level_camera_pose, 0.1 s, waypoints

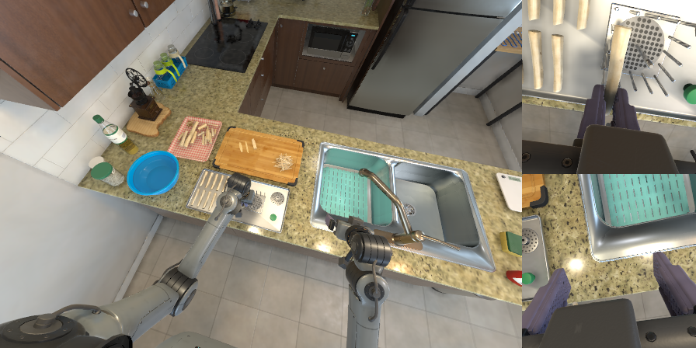R 292 653 137, 13 87 48, 97 0 -26, 94. L -77 799 260, 0 100 0, 97 0 -26, 13. Base. Head 15 63. Camera 1814, 0 89 46, 100 0 0
R573663284513587548597500474094 L481700315500600500597500474013 B500500500 E500500

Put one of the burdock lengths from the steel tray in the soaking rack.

L488701318500600500597500474010 B501500500 E498500
